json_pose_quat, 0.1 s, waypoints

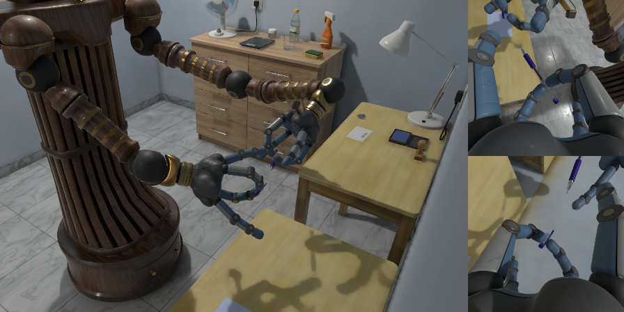R 895 -181 218, 78 56 -27, 42 -17 89, 7, tips 0 -13 163, 122 0 175, 1 13 163, -121 0 174. L 834 -5 195, -28 -77 -58, -70 -25 67, 4, tips 0 12 162, 115 0 177, 0 -12 162, -115 0 177. Camera 1252 -838 794, -47 70 -54, 83 56 0
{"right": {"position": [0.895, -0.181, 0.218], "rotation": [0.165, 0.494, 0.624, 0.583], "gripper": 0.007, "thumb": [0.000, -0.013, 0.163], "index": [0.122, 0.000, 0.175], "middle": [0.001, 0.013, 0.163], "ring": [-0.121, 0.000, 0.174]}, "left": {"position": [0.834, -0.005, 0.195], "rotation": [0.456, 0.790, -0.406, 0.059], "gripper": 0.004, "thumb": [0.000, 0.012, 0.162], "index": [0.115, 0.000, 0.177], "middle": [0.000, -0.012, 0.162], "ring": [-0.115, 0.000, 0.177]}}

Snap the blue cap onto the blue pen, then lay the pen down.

{"right": {"position": [0.893, -0.134, 0.223], "rotation": [0.186, 0.310, 0.719, 0.594], "gripper": 0.000, "thumb": [0.000, -0.010, 0.161], "middle": [0.001, 0.007, 0.158]}, "left": {"rotation": [0.456, 0.791, -0.405, 0.062], "gripper": 0.000, "thumb": [0.000, 0.007, 0.159], "middle": [0.001, -0.005, 0.157], "ring": [-0.116, 0.000, 0.176]}}
